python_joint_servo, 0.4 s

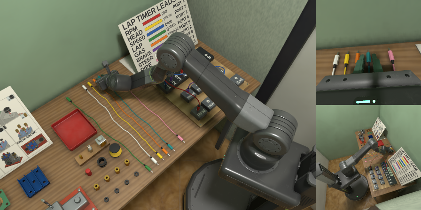R joints 5 75 64 -134 18 -36, 868 -75 15, 76 -29 -58, -35 -94 0, 20. Torso joints 497. Base. Camera 235 557 1042, 24 -50 -83, -89 -45 1
arm.servo_j([0.087, 1.304, 1.121, -2.335, 0.308, -0.622])
arm.gripper.move(0.020)
torso.move(0.497)
base.move(0.000, 0.000, 0.000)

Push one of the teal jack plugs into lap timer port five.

arm.servo_j([0.087, 1.309, 1.117, -2.328, 0.306, -0.631])
arm.gripper.move(0.000)
